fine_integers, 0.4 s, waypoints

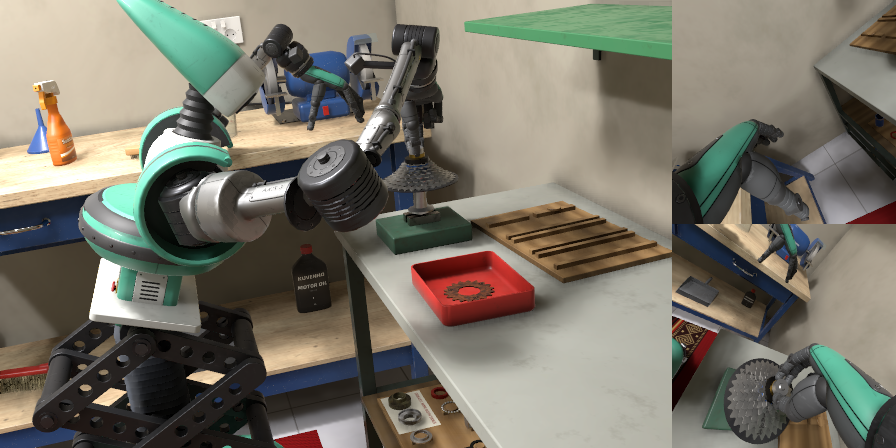R 509 -107 997, 1 0 -100, 30 96 0, 17, tips 14 32 124, 24 62 125, 6 64 126, -10 40 63, -21 39 57. L 453 298 984, 0 -1 -100, -100 0 0, 96, tips 15 12 123, 21 -106 124, 4 -106 125, -13 -107 122, -28 -104 102. Base. Camera 109 -1364 1315, 18 93 -32, 97 -22 -12
50913,-10727,99676,4683,30987,-51,1671,1433,3160,12378,2390,6232,12500,564,6430,12572,-992,4010,6268,-2072,3918,5666,45297,29810,98430,22190,-22162,91,9600,1510,1199,12309,2107,-10568,12422,400,-10623,12529,-1252,-10688,12155,-2813,-10440,10220,0,0,0

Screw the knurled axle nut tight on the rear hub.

50817,-10724,99689,17761,25792,-39,41,1907,5962,11221,2137,4822,12063,501,4584,11789,-987,4010,5871,-2072,3995,5288,45259,29782,98464,22196,-22167,92,9600,1510,1199,12309,2107,-10568,12422,400,-10623,12529,-1252,-10688,12155,-2813,-10440,10220,-4,4,4
